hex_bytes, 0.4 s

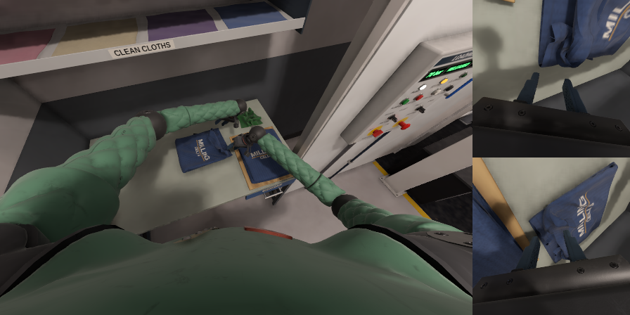R -25 779 544, -63 76 14, -76 -57 -30, 44. L -112 790 754, -63 77 11, -76 -57 -31, 44. Base. Head 0 58. Camera 1664, 0 85 52, 100 0 0

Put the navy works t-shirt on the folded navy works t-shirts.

7858F36EB80080080099D77F93668A800800800995800800800800800
